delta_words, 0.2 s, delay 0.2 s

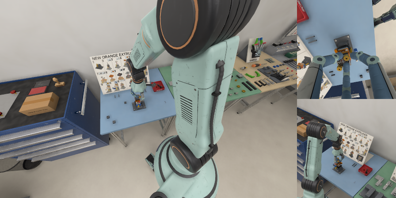R -58 537 401, -1 100 1, -53 0 -85, 23, tips 0 -19 147, 17 9 146, -17 10 146. Base. Camera 678, 0 82 58, 100 0 0

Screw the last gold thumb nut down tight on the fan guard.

R right 0 ccw 48 tipright 1t500500500i500500500m500499500 B500500500
